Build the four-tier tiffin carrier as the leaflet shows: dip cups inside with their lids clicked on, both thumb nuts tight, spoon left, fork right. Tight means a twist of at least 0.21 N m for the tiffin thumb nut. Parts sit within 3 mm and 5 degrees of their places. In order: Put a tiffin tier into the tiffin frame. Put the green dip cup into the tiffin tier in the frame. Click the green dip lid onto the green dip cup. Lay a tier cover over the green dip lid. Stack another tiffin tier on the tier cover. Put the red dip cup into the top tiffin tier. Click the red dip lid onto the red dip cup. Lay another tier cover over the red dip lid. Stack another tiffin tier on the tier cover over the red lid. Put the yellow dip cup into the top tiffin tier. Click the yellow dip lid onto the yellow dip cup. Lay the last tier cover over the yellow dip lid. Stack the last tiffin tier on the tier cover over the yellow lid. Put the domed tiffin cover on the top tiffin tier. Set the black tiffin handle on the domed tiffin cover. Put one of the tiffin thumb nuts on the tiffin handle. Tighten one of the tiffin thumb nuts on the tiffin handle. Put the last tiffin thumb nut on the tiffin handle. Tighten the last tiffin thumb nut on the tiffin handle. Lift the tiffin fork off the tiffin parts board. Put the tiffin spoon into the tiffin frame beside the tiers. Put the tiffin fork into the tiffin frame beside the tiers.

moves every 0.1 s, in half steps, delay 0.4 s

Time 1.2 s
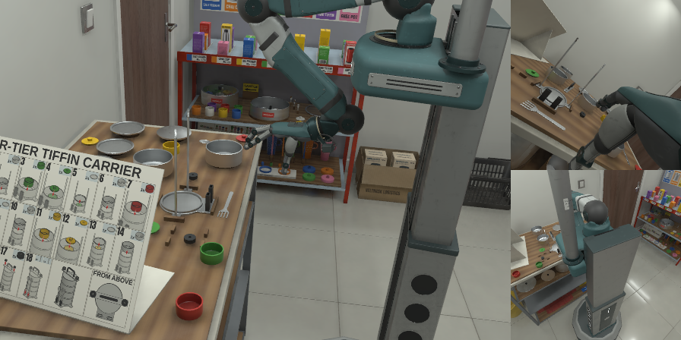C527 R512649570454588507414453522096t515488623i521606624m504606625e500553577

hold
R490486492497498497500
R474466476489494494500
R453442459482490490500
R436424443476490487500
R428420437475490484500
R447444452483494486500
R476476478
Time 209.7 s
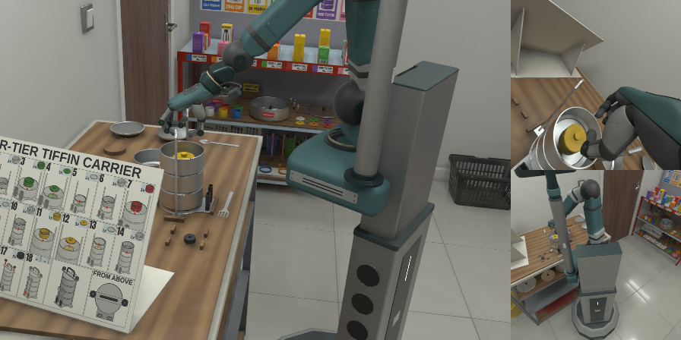C527 R458630552491600497401491485015t517525607i517567608m506544574e558524573

Ri500502501
R502514500502498500500
R504534501502498498500
R504550501503498497500
R504554501
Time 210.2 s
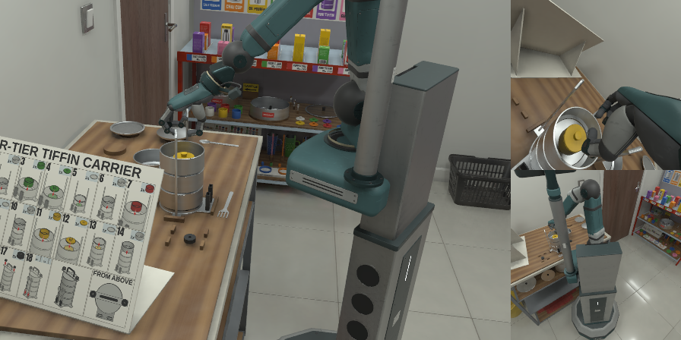C527 R458630552491600497401491485013t517527606i517566607m506543574e558524573

R504548501
R502536500
R502522500
hold
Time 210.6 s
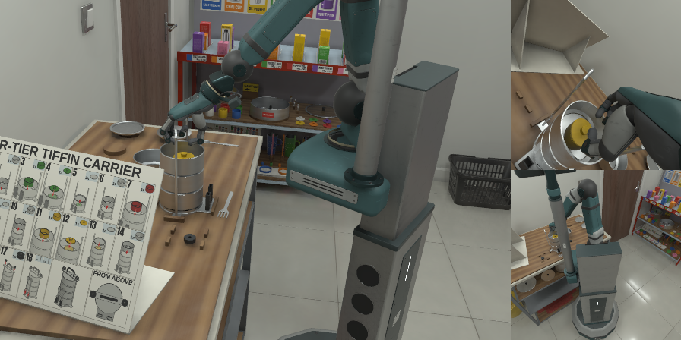C527 R459638552493600498402493484013t517527606i518567608m506543574e553525572

Rt500499501
Rt500503501i500495500
hold
Rt500503501i500495500
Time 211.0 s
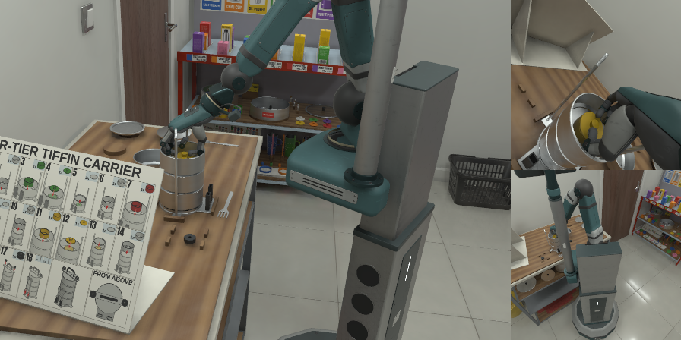C527 R459644552493600498402493484012t517528605i518567608m506543574e547526571

Rt501502501i501495500
Ri501495500
Rt500502501i500499500
Rt500503500i500501499
Rt500500499i500497498
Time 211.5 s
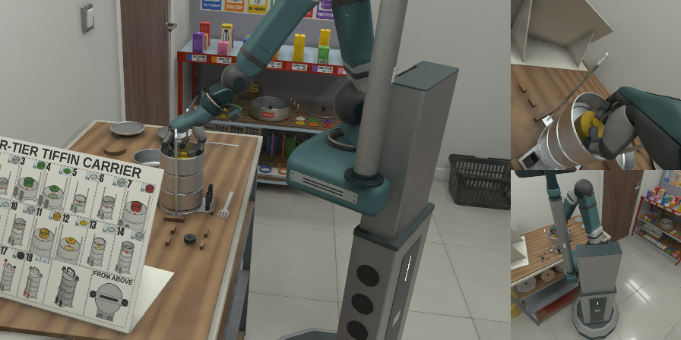C527 R459644552493600498402493484007t517531606i518562608m506543574e547526571

Rt501501499i501494498m500500497
hold
Rm500500497
Rt500502499m500500497
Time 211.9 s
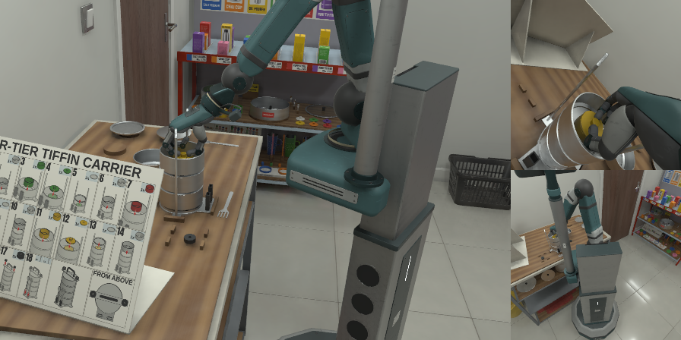C527 R459644552493600498402493484004t517533606i518562608m506543574e547526571

Rm500500497
Rm500500497
hold
R500500500m500500497
R500496500
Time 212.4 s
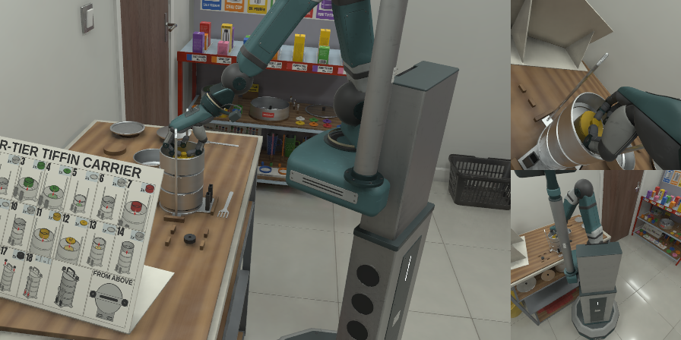C527 R459644552493600498402493484003t518533606i518559608m506544570e547526571

R500490500
R498480500m500501498
R496472499
R494466499498502500500
R494466499
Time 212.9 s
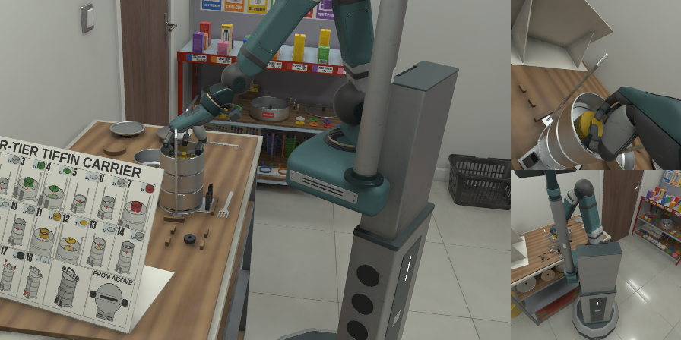C527 R459643552493600498402493484003t518533606i518559608m506544566e547526571

R496478499498502500500
hold
hold
R500500500
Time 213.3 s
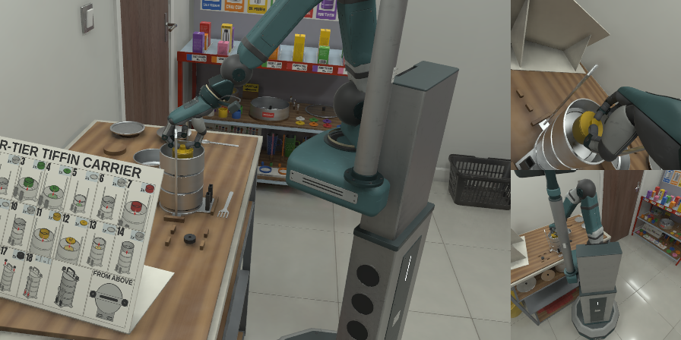C527 R458637552493600498401493485003t518533606i518559608m506545564e552525572

hold
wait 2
R498512502501498496500
R498524502504498493500
R498532502504498491500
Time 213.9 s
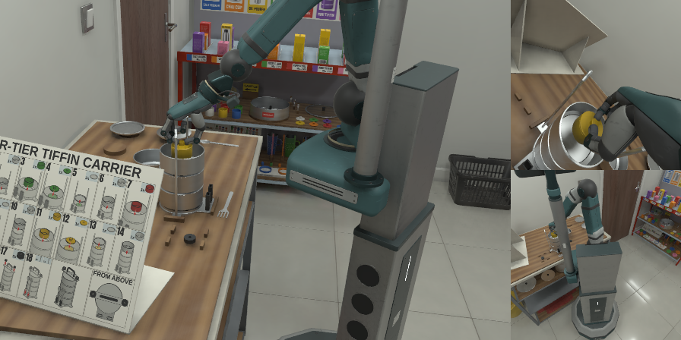C527 R458636551493600497401493485003t518533606i518559608m506545564e553525572

R500530500503498495500
R500522500
R500516500
R500508500500500500500
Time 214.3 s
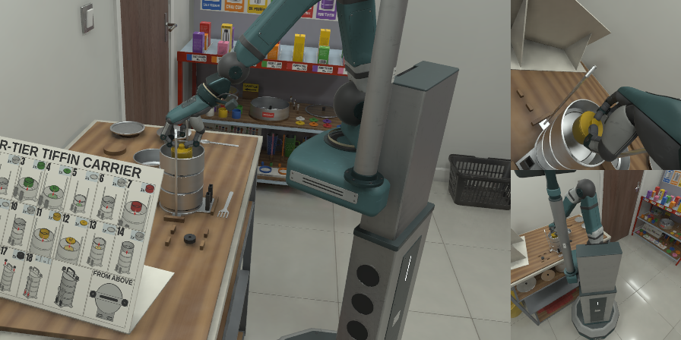C527 R458639552496600499401496484003t518533606i518559608m506545564e550525571

hold
hold
hold
hold
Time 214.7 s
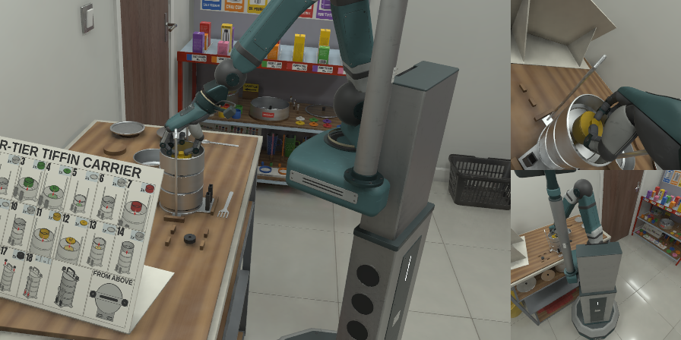C527 R458644552498600500401498483004t518533606i518559608m506545564e545526570

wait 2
Ri500498499
R500498500t500499500i500499500
Rt500497501i500502500
R500496500t500495501i500504500
R500488500t499494500i499507500m500499502
R500478502t499497500i499506500m500499506
R500466502i499503500m500499507
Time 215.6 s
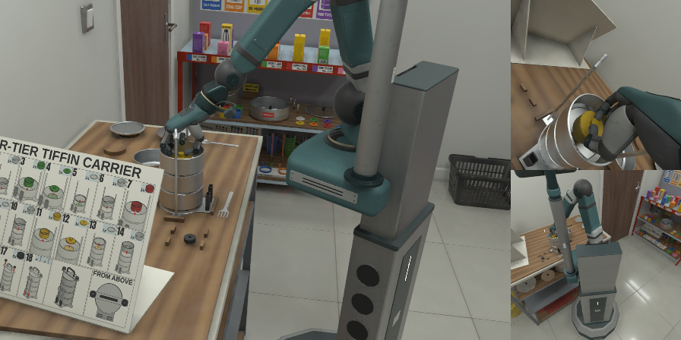C527 R458644552498600500401498483004t518533606i518559608m506545564e545526570

R500458500m500500506
R500454500m500500504
R500460500m500500503
R500476500
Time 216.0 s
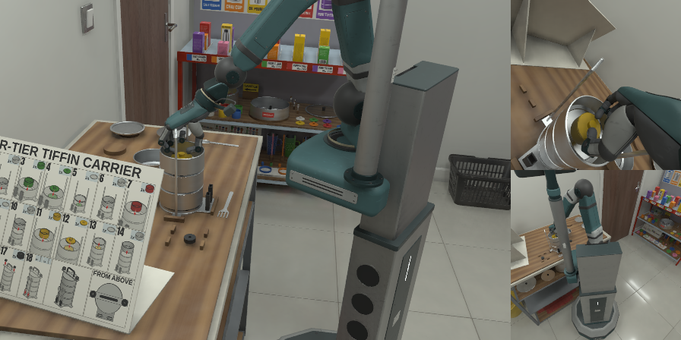C527 R458640552498600500401498483013t517527607i517566608m506543568e549526571

hold
hold
hold
hold
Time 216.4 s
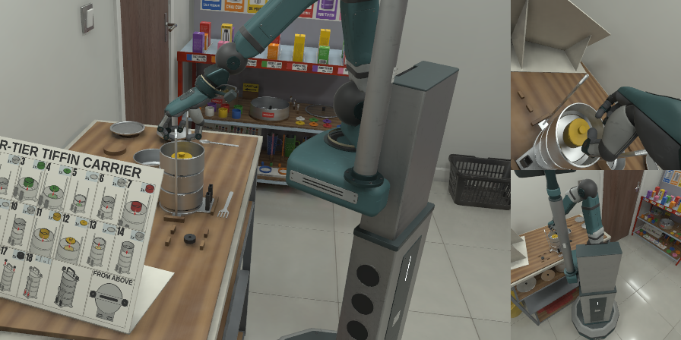C527 R458632552498600500401498483012t517527607i517566608m506543573e555525572

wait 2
Rt500499501i500502501m500501501
Rt501488510i499515506m499504511
Rt500467515i499538507m498527535
Rt498447505i502550501m498564539
Rt495450493i505545494m499579522
Rt497466485i503528491m500559502
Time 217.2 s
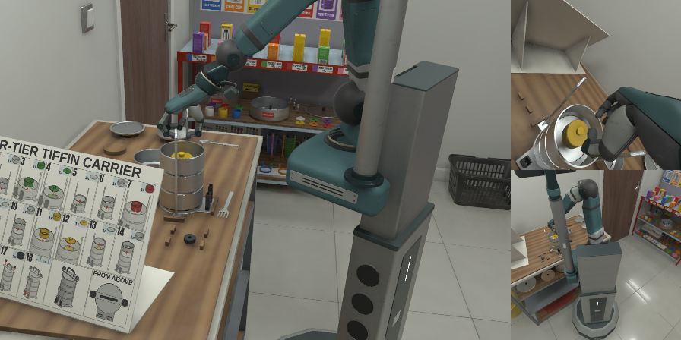C527 R458632552498600500401498483014t517527607i517568609m506544574e555525572

Rt499486489i503513493m500528493
Rt501495494i501505497m500512495
hold
R499494512507494497500t501507507i501489510m500491509
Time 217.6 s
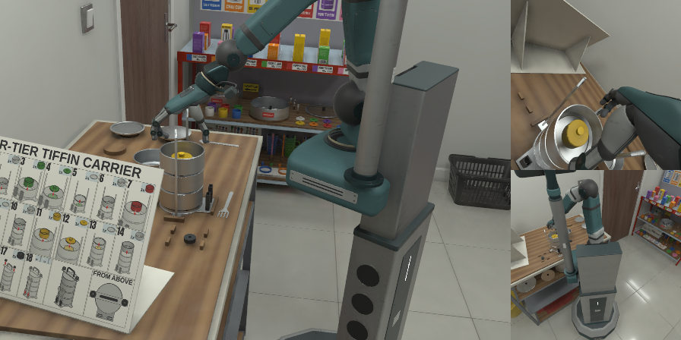C527 R458632552498600500401498483096t516479618i518616613m504598617e555525572

R499482535519482496500t500511509
R493474560532470493500t500511509i500488510m500487510
R486472583543458489500t500509506i500486509m500487508
R479482598548448484500t500506503i500486508m500487507
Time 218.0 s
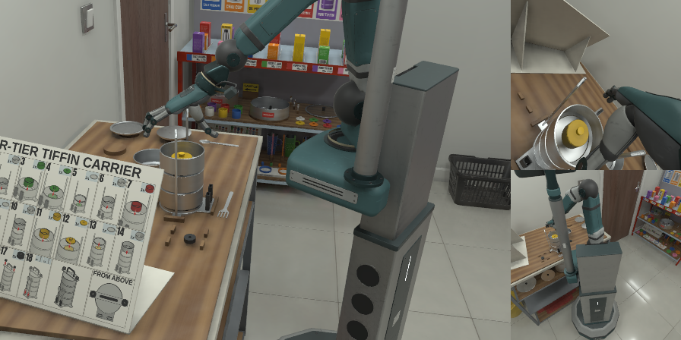C527 R458632552498600500401498483096t515464607i521630607m504630609e555525572

R473494605547444483500t500504502i500485507m500487505
R469508608545442483500t500504502i500486504m500488502
R465520613543440481500t500505503i500489502m500489501
R459532616539438480500t500508504i500488500m500488500
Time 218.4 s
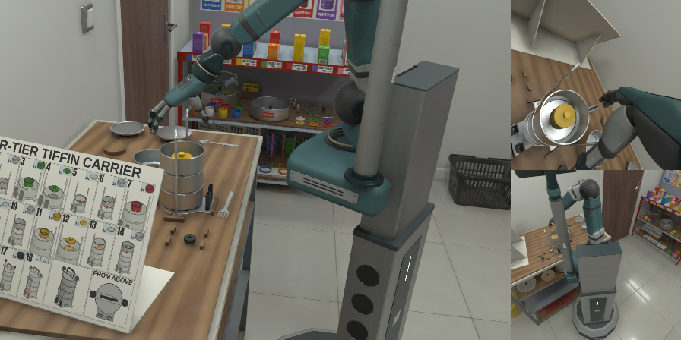C527 R457627563501598520407508465096t515476617i521616619m504615621e555525573

R455542615537436479500t500512504i500490499m500488500
R453550613533434480500t500512503i500491499m500489499
R451556612529434480500t500510502i500489500m500488500
R451558606525438481500t500513501i500487500m500488500
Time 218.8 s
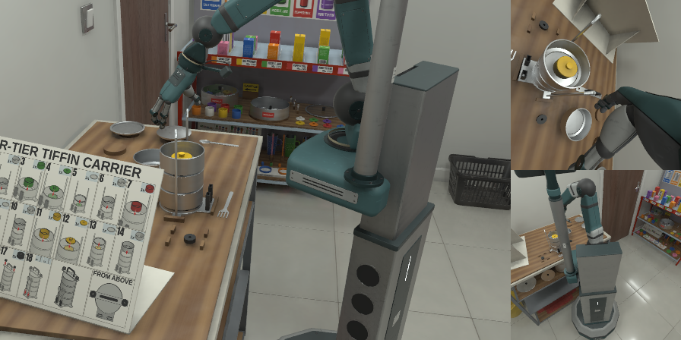C527 R451628585498586550430535437096t515482620i521597626m504599625e545526575

R452560600520440484500t500513500i500487500m500488500
R457556587517446487500t500512500i500488500m500488500
R464548570513456488500t500511500i500488500m500488500
R468544565510460490500t500511500i500490500m500489500
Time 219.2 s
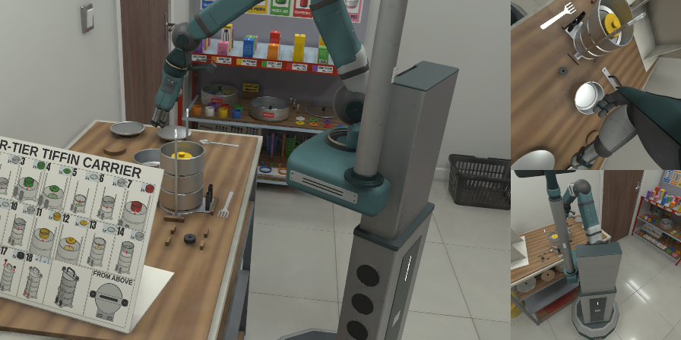C527 R440637608482574565470559425075t515495624i521585625m504585625e528533581

R462548572511454488500t500511500i500495500m500495500
R459552575509452488500t500511500i500497500m500496500
R463550570508454490500t500512500
R469542559506460491500t500512500
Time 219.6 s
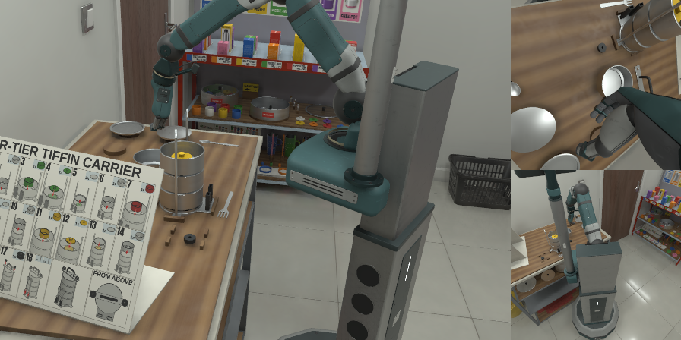C527 R430648625466569563506569428045t515509624i521569625m504570625e514543590

R475534548506466493500t500503499i500497499m500498499
R479530542503472495500t500505499i500495499m500498499
R479526539503474495500t500501500i500499500m500499500
R484518529503480497500t500506499i500498500m500499500
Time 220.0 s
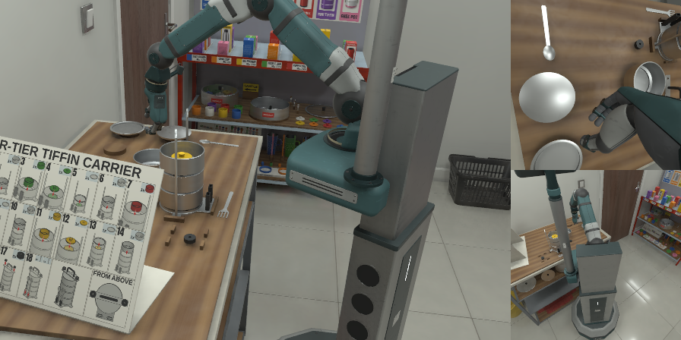C527 R421659640451569553537571441024t515524625i521563625m504563625e503558600

R493508515500490498500t500506499m500499500
Rt500501500i500502500m500501500
Rt500499501
R500500500
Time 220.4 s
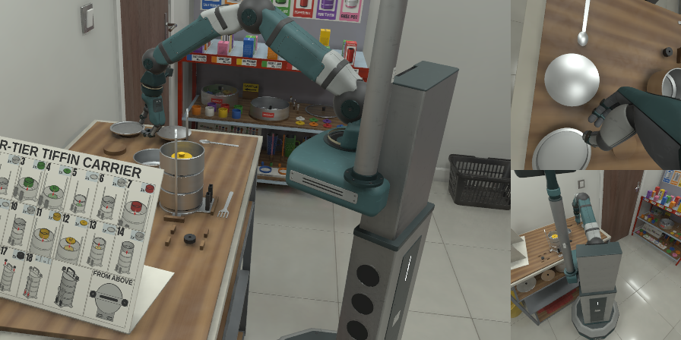C527 R416665648445571545551571450016t515529624i521559625m504561625e499565604

hold
hold
hold
hold
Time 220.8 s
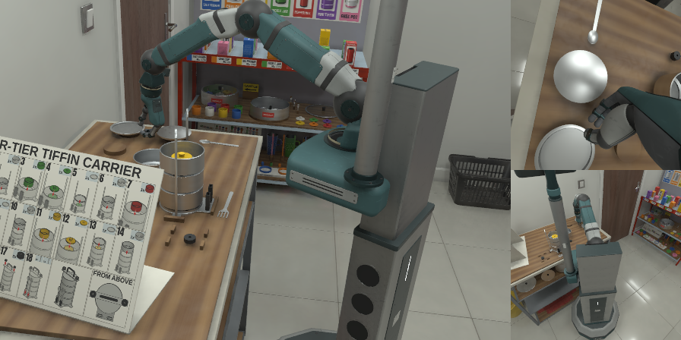C527 R415666649444571543553570453015t515531624i521562625m504562625e498567605

hold
R489514506
R479526512
R479530514
R485520511
R495510505
hold
